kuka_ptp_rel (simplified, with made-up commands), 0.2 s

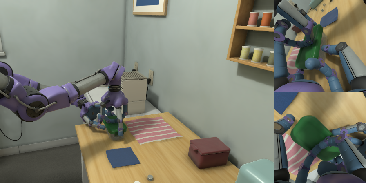R joints 36 -7 65 38 -125 -19, 681 -191 62, 1 0 -100, 40 91 0, 182, tips 0 -104 179, 7 1 163, 0 97 179, -7 0 163. L joints 39 -12 27 92 -82 7, 656 -151 35, 6 -95 -31, -100 -8 4, 90, tips 0 18 177, 115 0 177, 1 -91 180, 26 0 113. Camera 71 -906 576, 69 64 -34, 69 -72 6

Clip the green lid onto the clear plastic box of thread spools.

R: GRIP(182.5)
L: GRIP(98.1)
L: SET_thumb({thumb_x 0.0, thumb_y -1.7, thumb_z 1.1})
L: SET_middle({middle_x -1.0, middle_y -2.9, middle_z 0.4})
